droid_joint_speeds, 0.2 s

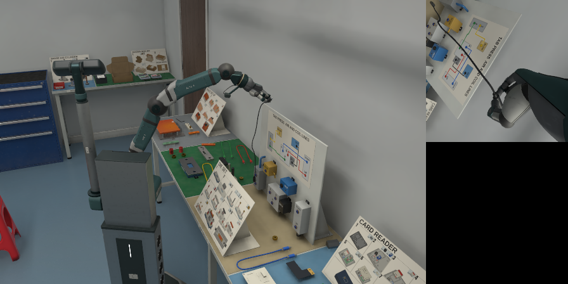R joints 86 16 52 50 -89, 74 -645 1502, -55 -74 -39, 84 -47 -28, 2, tips 18 34 106, 18 58 108, 6 45 62. Torso joints 667. Base. Camera -1502 -586 2063, 89 11 -44, 12 -99 0

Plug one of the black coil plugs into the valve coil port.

[0.01, 0.00, 0.00, 0.00, 0.00, 1.00, 0.000, 0.000, 0.000, 0.000, 0.000, 0.000, 0.000, 0.000, 0.000, 0.000, 0.000, 0.000, 0.00]
